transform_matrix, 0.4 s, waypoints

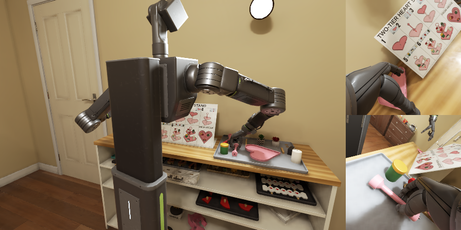R 501 -206 25, -1 0 -100, -20 98 0, 13, tips 13 27 105, 20 53 106, 5 53 105, -8 34 56, -18 32 50. L 299 365 161, 0 0 -100, -100 0 0, 81, tips 13 11 103, 20 -89 104, 5 -90 105, -8 -34 56, -18 -32 50. Base. Camera -531 -466 463, 80 56 -22, 57 -82 -2
right matrix: -0.980 -0.198 -0.008 0.501 -0.198 0.980 -0.002 -0.206 0.008 0.000 -1.000 0.025; gripper: 0.013; thumb: 0.013 0.027 0.105; index: 0.020 0.053 0.106; middle: 0.005 0.053 0.105; ring: -0.008 0.034 0.056; little: -0.018 0.032 0.050
left matrix: -0.001 -1.000 -0.003 0.299 -1.000 0.001 -0.003 0.365 0.003 0.003 -1.000 0.161; gripper: 0.081; thumb: 0.013 0.011 0.103; index: 0.020 -0.089 0.104; middle: 0.005 -0.090 0.105; ring: -0.008 -0.034 0.056; little: -0.018 -0.032 0.050
base: 0.000 0.000 0.000

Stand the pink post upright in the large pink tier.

right matrix: -0.980 -0.198 -0.007 0.501 -0.198 0.980 -0.002 -0.206 0.008 -0.001 -1.000 0.025; gripper: 0.000; thumb: 0.013 0.032 0.104; index: 0.020 0.048 0.106; middle: 0.005 0.046 0.105; ring: -0.008 0.034 0.055
left matrix: 0.000 -1.000 -0.002 0.300 -1.000 0.001 -0.002 0.365 0.002 0.002 -1.000 0.161; thumb: 0.013 0.010 0.103; index: 0.019 -0.089 0.104; ring: -0.009 -0.034 0.056
